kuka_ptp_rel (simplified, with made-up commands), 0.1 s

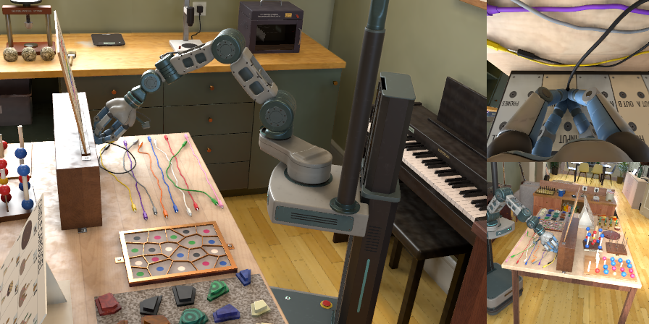R joints 40 -40 34 93 -19 12 -61, 770 1 82, 61 32 -73, 13 87 48, 0, tips 0 -11 159, 11 0 160, 0 7 158, -9 0 158. Torso joints 554. Base. Camera 36 1670 925, 13 -88 -45, -98 -17 7

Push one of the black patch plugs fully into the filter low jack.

PTP_REL {A1 -0.17, A2 0.14, A3 0.20, A4 -0.29, A5 0.03, A6 0.08, A7 0.04}
SET_base({forward -0.1, left 0.0, turn_left -0.05})
